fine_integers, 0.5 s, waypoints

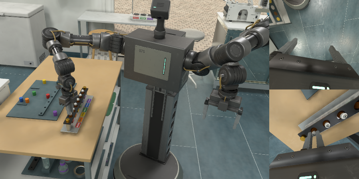R 430 -358 110, 0 0 -100, -100 -4 0, 14. L 436 436 373, 0 0 -100, 0 100 0, 110. Base. Camera 1307 474 990, -77 -37 -52, -46 89 4
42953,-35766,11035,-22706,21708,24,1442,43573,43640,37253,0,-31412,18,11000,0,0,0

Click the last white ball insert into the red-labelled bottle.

43001,-35760,9686,-22699,21702,28,764,43576,43636,37232,-1,-31413,16,11000,-4,-9,0
